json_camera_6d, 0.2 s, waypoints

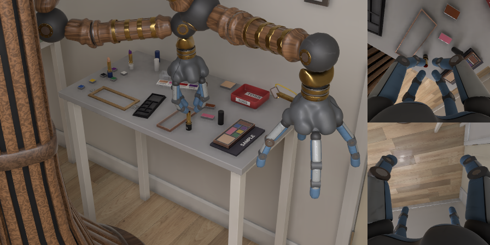R 293 90 1302, 4 84 55, 100 -1 -6, 195, tips 0 -110 179, 109 0 179, 0 109 179, -109 0 179. L 23 -56 1810, 8 84 53, 67 -44 59, 32, tips 0 26 178, 25 0 178, 0 -26 178, -25 0 178. Camera 1017, -2 -84 -54
{"right": {"position": [0.293, 0.090, 1.302], "rotation": [0.048, -0.549, 0.834, 0.998, -0.009, -0.063], "gripper": 0.195, "thumb": [0.000, -0.110, 0.179], "index": [0.109, 0.000, 0.179], "middle": [0.000, 0.109, 0.179], "ring": [-0.109, 0.000, 0.179]}, "left": {"position": [0.023, -0.056, 1.810], "rotation": [-0.735, -0.313, 0.602, 0.674, -0.439, 0.594], "gripper": 0.032, "thumb": [0.000, 0.026, 0.178], "index": [0.025, 0.000, 0.178], "middle": [0.000, -0.026, 0.178], "ring": [-0.025, 0.000, 0.178]}}

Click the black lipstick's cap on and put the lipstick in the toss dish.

{"right": {"position": [0.292, 0.090, 1.302], "rotation": [0.049, -0.549, 0.834, 0.998, -0.009, -0.064], "gripper": 0.195, "thumb": [0.000, -0.110, 0.179], "index": [0.109, 0.000, 0.179], "middle": [0.000, 0.109, 0.179], "ring": [-0.109, 0.000, 0.179]}, "left": {"position": [0.038, -0.069, 1.810], "rotation": [-0.865, -0.116, 0.488, 0.468, -0.534, 0.704], "gripper": 0.035, "thumb": [0.000, 0.028, 0.179], "index": [0.027, 0.000, 0.178], "middle": [0.000, -0.028, 0.179], "ring": [-0.028, 0.000, 0.179]}}
